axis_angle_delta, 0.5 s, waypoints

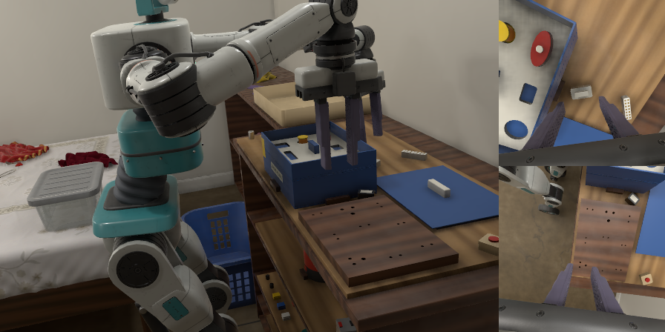R 370 -423 214, 0 0 -100, 100 7 0, 37. L 590 3 105, 6 -8 -99, 80 60 0, 70. Base. Camera 132 -1187 510, 10 93 -35, 99 -14 -10

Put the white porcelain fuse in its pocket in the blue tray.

right position: 0.0 0.0 0.1
left position: 0.0 0.0 -6.6; rotation: -0.43 -0.90 -0.09 0.3
base: 0.0 0.0 0.0
